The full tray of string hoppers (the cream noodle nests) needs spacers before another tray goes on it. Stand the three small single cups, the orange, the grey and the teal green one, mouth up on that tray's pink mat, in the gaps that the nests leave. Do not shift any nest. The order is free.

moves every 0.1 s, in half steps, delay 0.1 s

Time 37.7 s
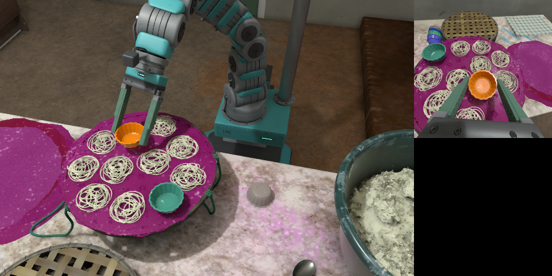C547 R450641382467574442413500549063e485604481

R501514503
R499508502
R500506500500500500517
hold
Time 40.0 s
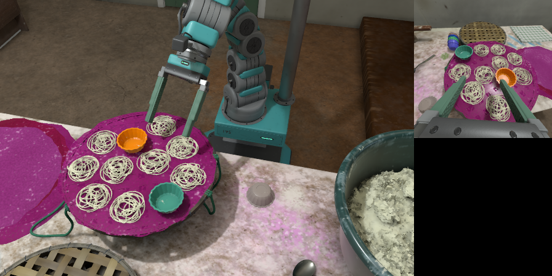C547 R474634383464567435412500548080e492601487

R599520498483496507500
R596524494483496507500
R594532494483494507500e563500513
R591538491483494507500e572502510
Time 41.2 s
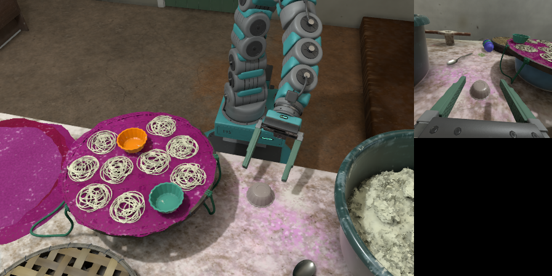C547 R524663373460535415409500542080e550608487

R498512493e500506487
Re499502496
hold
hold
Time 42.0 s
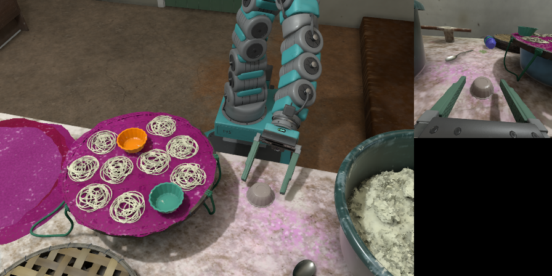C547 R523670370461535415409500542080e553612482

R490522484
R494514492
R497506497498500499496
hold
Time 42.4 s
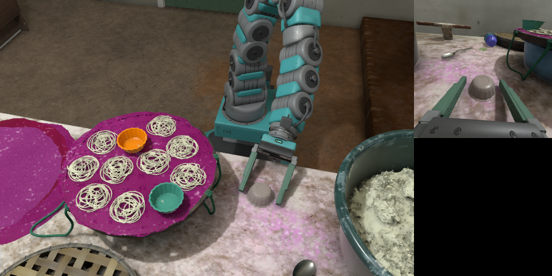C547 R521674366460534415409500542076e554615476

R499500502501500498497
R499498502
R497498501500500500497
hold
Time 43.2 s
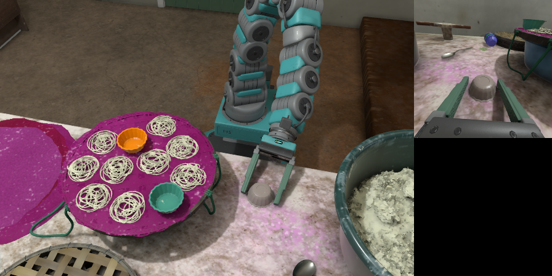C547 R521674366461534415409500542064e554615476

R497500501500500500497
hold
R499498502500500500497
R499498502
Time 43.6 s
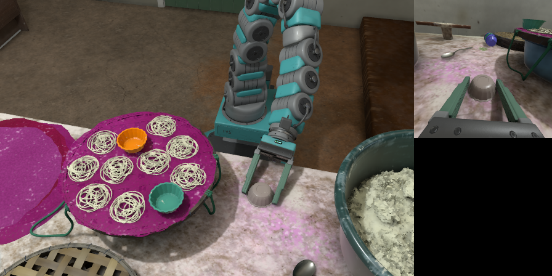C547 R521674366461534415409500542061e554616476

hold
Re486496498
Re474492496
Re470492495
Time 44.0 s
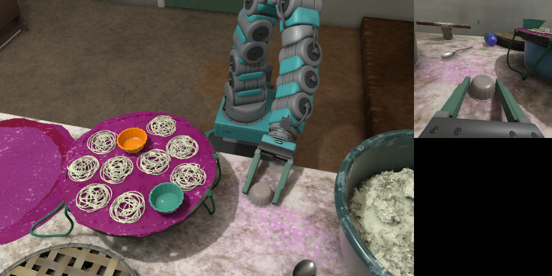C547 R521674366461534415409500542060e553615476

Re470492495
Re470492495
R499488502
R500478500498500499500
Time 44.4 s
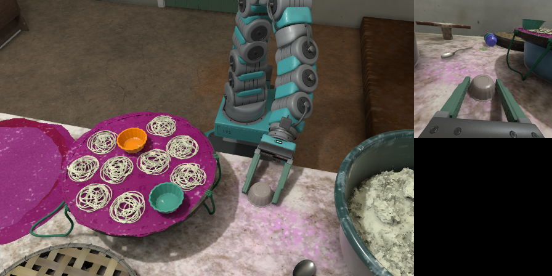C547 R521674366461534415409500542060e546613475

R506462506489502501500
R515448513476504503500
R530446524468508502500e528508524
R542456534464510501500e532514518
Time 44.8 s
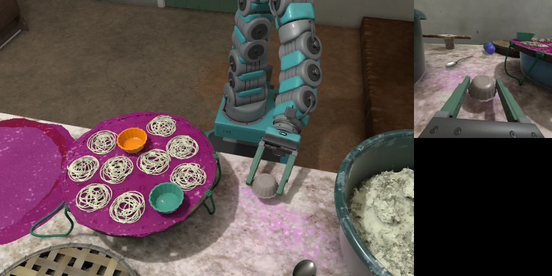C547 R523665368458524412410504544060e548612478

R543470537466512496500
R539482531466510487500
R524492518465508466500
R508500509462506442500e466506475
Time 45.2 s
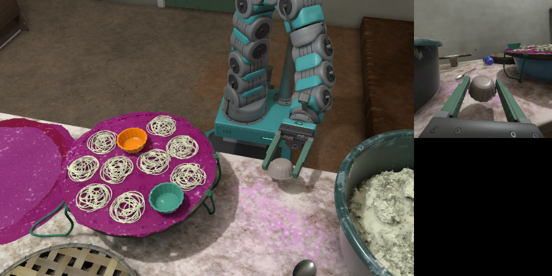C547 R533660375453505412414522546060e554615481

R499500504457506422500e443502469
R497500501452504412500
R498498499449504409500e433516466
R500500500450504407500
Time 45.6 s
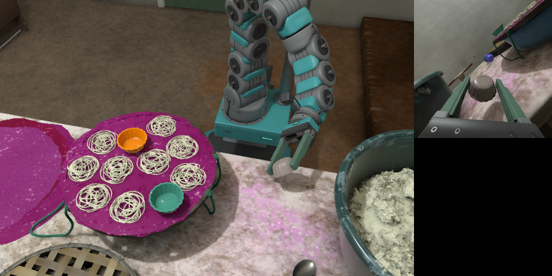C547 R533660375453504412447579532060e544616476

R499500502450504407500
R497500501450504407500e460522479
R497500501450504407500e485512489
R497498501450504407500e499504496
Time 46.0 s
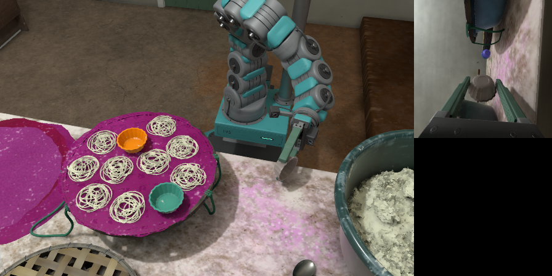C547 R533660375452504412514599497060e531621470

R500498500450504407500e503500499
R499498502450504407500e503500499
R499500502448504406500e501502498
R499500502450504407500e497504497
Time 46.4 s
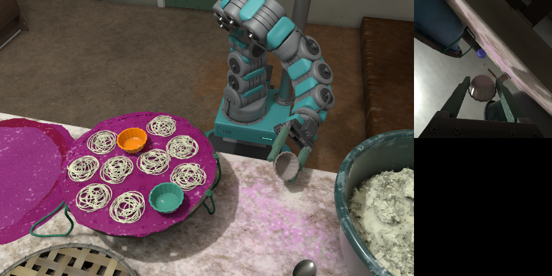C547 R533660375452503412572559463060e531621470

R499510502460502427500e504506495
R499522502473502452500e513506493
R498530499484502470500e519506491
R497532501490500480500e523506493
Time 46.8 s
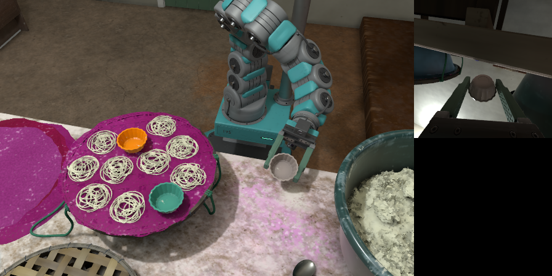C547 R533664375452503412588508452060e532623468

R499522502495500490500e518506495
R497510501497500495500e508504496
hold
hold
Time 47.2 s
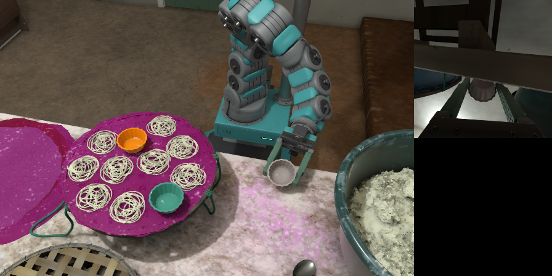C547 R533668375452503412588500452060e535624467

hold
R499508502
R499518502
R499520502
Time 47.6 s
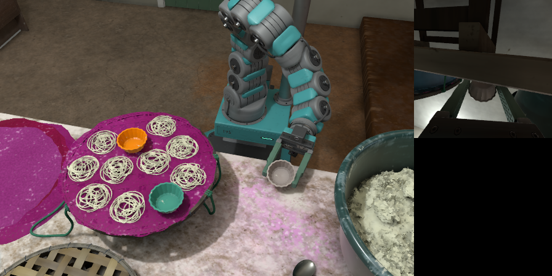C547 R533669375452503412588500452060e535624467

R499518502e519506493
R499512502e525498500
R499508502500500500520e522496503
hold
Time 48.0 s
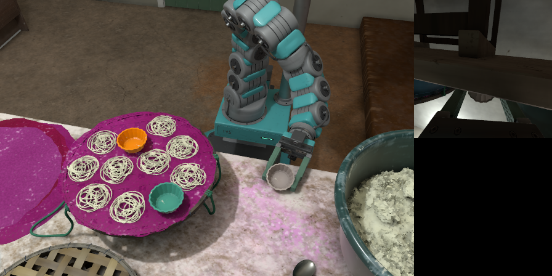C547 R533673375452503412588500452059e538625466

hold
hold
hold
hold
hold
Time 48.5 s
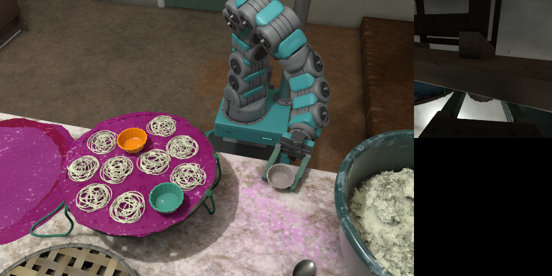C547 R533673375452503412588500452058e539625466

R500498500
hold
hold
hold
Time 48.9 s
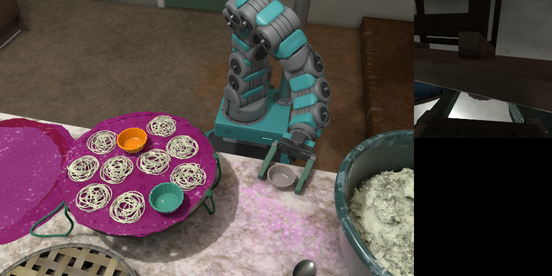C547 R533673375452503412588500452080e540625466

hold
R499482504
R499462504502500501500
R499438504503500505500
R499422504505500512500
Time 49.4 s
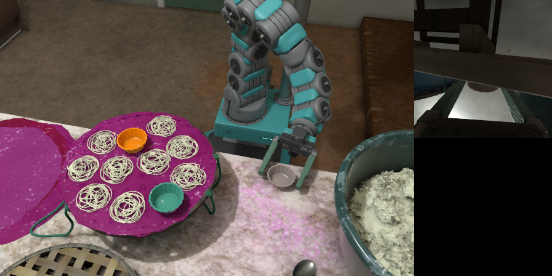C547 R533668375452504412588501452080e539623468

R500426506510498520500
R501440509516498530500
R501468504527498548500
R499490502536498566500
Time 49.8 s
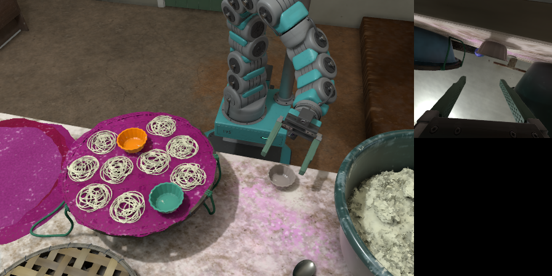C547 R533654376452504412586523454080e540614477

R498498499542496580500e554498523
R497498501547496590500
R497498501550496593500
R499498502551496591500e554508523
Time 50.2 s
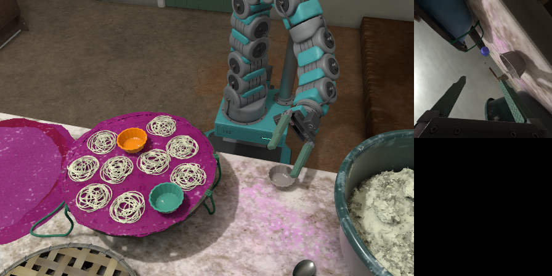C547 R533654376452503412553581474080e552613483

R499498502551496591500e539510516
R497498501550496593500e524508510
R497498501550496593500e510502503
R497498501550496593500e502500501
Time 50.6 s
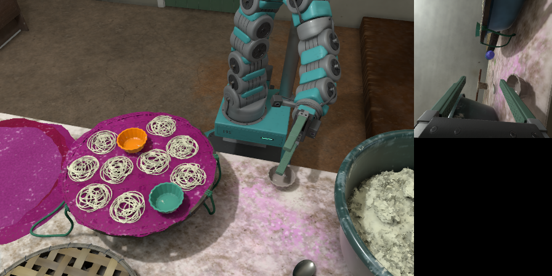C547 R533654376452503412487599511080e561615487

R499498502550496593500e497498497
R499498502550496593500e499500497
R500500500549496591500e504502499
R497500501547496584500e496498499
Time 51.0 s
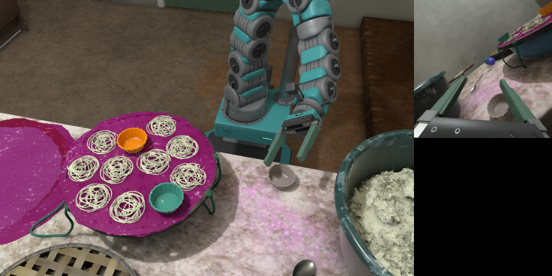C547 R533654376452504412429557541080e561615487

R499502504541496557500e484488503
R501504504533496527500
R501506504532496510500
R500508506532496504500
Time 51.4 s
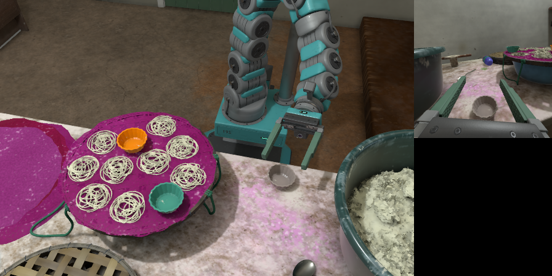C547 R534655377453512413414515549080e559613488

R503510505532494499500
R503510505532494498500
R502512507533494494500
R502512507532496491500
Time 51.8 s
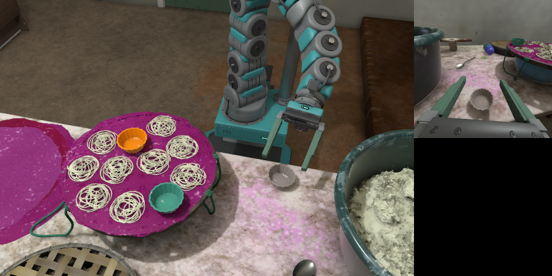C547 R534657378456534417412504548080e547606488

R502510507530496491500
R502514507529496488500
R504510508529498486500
R503512509529498486500
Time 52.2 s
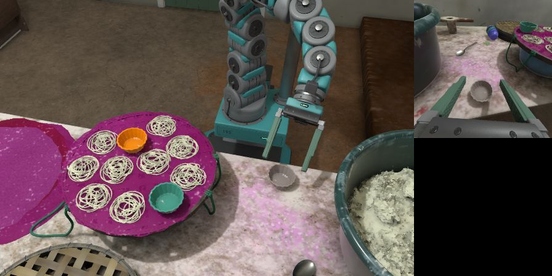C547 R535660379463556426411501546080e532603482

R504510508527498487500
R501510509524500489500
R502506507517500493500
R500506506510500495500
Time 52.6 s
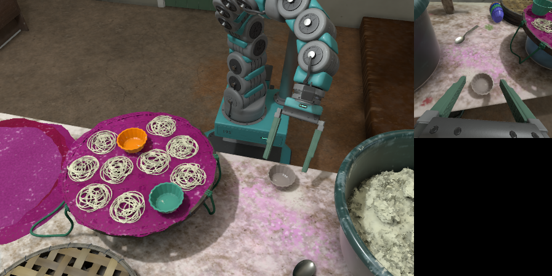C547 R536662381470573439411500545080e524603475

R499500502505500497500
hold
hold
hold
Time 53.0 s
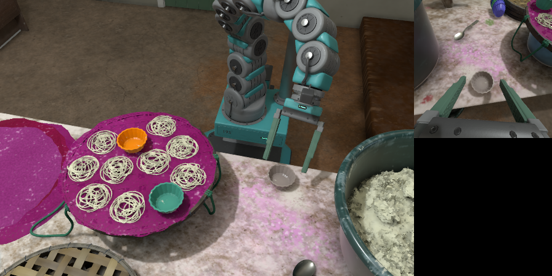C547 R536663381471576441410500545080e523603473

R497512497
R494526492e496514486
R493534487e493518481
R493536487500500500497
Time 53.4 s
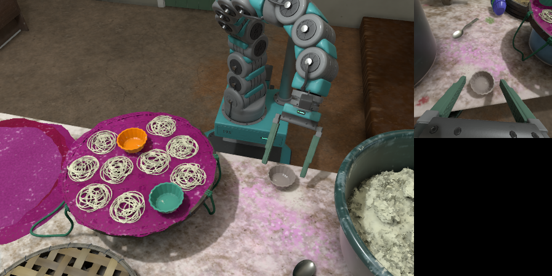C547 R535667380471576441411500545080e522605471

R495528490500500500496
R495518496
R496506501498500499497
hold
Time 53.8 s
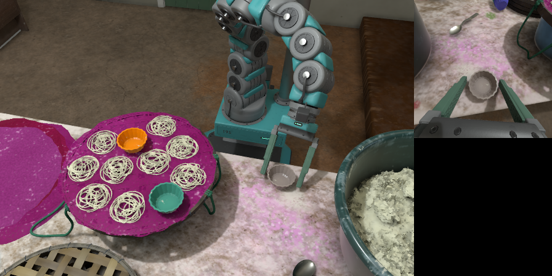C547 R534673377470576441411500545073e522608468

R499498502500500500497
hold
R499498502500500500497
hold
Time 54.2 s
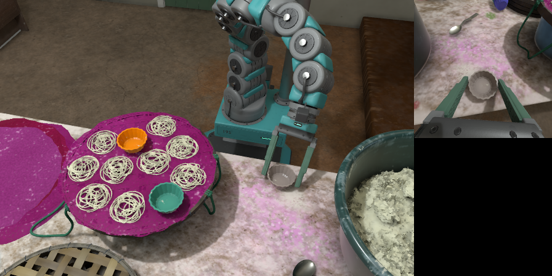C547 R535673377470575441411500545067e522608468

R499498502500500500497
hold
R499498502500500500497
hold
